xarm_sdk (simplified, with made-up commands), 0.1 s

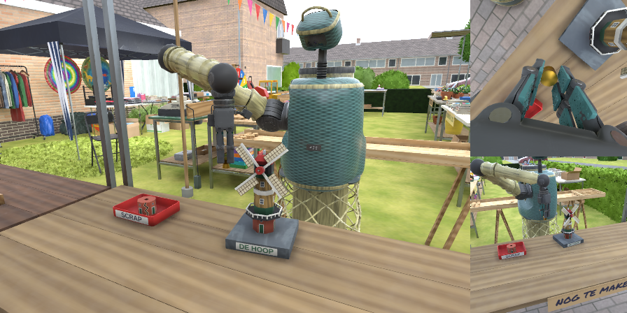R 657 -202 212, 0 0 -100, 92 40 0, 25. Camera 1470 169 437, -89 -37 -25, -38 92 -2
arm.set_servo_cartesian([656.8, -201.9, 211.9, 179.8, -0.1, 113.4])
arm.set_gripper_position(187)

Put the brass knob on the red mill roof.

arm.set_servo_cartesian([670.2, -178.4, 258.6, 179.8, -0.1, 133.9])
arm.set_gripper_position(113)
